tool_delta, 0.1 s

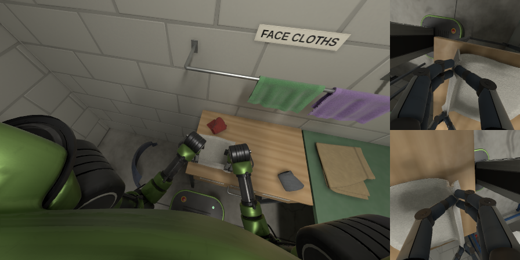R 184 776 211, -9 96 -25, -31 -27 -91, 0, tips 0 -6 145, 12 8 146, -12 7 147. L 2 776 260, -4 96 -27, 16 27 95, 0, tips 0 8 145, 12 -9 146, -12 -9 147. Base. Head 14 60. Camera 1637, 0 87 50, 100 0 0

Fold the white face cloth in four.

R500476482481500502501t500526484i500479490m500478488 L497523482518499497500t500473484i500521489m500522488 B500500500
